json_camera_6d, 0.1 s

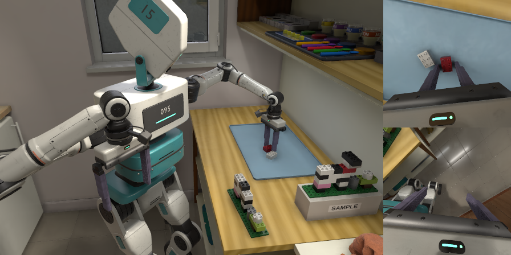R -175 178 793, 2 89 45, -64 36 -68, 128. L 399 97 1454, 3 89 45, -39 -41 82, 50. Base. Camera 775, -2 -89 -45
{"right": {"position": [-0.175, 0.178, 0.793], "rotation": [0.771, 0.272, -0.576, -0.637, 0.361, -0.682], "gripper": 0.128}, "left": {"position": [0.399, 0.097, 1.454], "rotation": [-0.918, 0.203, -0.340, -0.394, -0.408, 0.824], "gripper": 0.050}, "base": [0.000, 0.000, 0.000]}

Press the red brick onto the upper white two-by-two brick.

{"right": {"position": [-0.175, 0.178, 0.793], "rotation": [0.771, 0.272, -0.576, -0.637, 0.360, -0.682], "gripper": 0.128}, "left": {"position": [0.399, 0.097, 1.454], "rotation": [-0.918, 0.202, -0.340, -0.395, -0.407, 0.824], "gripper": 0.021}, "base": [0.000, 0.000, 0.000]}
